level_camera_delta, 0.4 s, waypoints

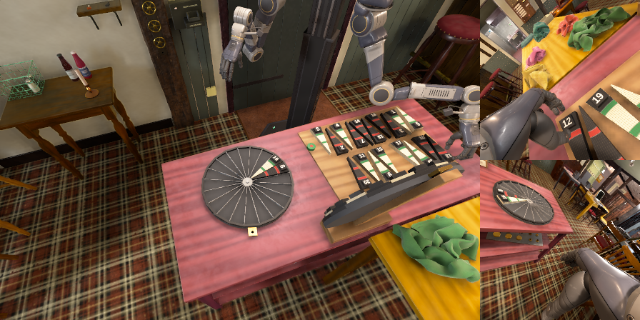R -44 702 1020, 0 100 0, -50 0 -86, 96, tips 15 -12 123, 21 106 124, 4 106 125, -13 107 122, -28 104 102. L 872 824 606, -1 100 0, -22 0 97, 37, tips 15 -21 124, 24 -73 125, 6 -73 125, -10 -40 66, -21 -39 60. Base. Camera 887, -2 82 58, 100 3 0

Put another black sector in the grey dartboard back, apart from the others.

R500500500500500500500 L498522500500500499499t500499500i500500500m500500500r500500500l499500500 B500500500
